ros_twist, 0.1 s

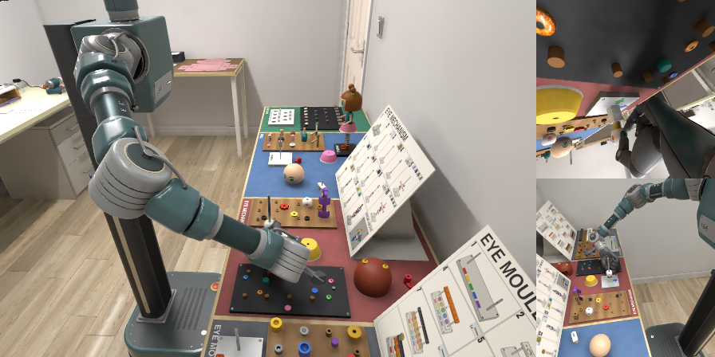R 403 -210 64, 0 100 1, -66 1 -75, 2, tips 18 33 107, 19 57 108, 6 45 64, -10 43 57, -22 42 52. Base. Camera 474 -872 615, -8 85 -52, 100 8 -4

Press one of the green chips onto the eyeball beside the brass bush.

twist: {linear: {x: 0.006, y: -0.008, z: -0.009}, angular: {x: 0.00, y: 0.00, z: 0.00}}
gripper: {position: 0.000}
thumb: {thumb_x: 0.000, thumb_y: 0.000, thumb_z: 0.000}
index: {index_x: 0.000, index_y: 0.000, index_z: 0.000}
middle: {middle_x: 0.000, middle_y: 0.000, middle_z: 0.000}
ring: {ring_x: 0.000, ring_y: 0.000, ring_z: 0.000}
little: {little_x: 0.000, little_y: 0.000, little_z: 0.000}
cmd_vel: {linear: {x: 0.000, y: 0.001}, angular: {z: 0.01}}
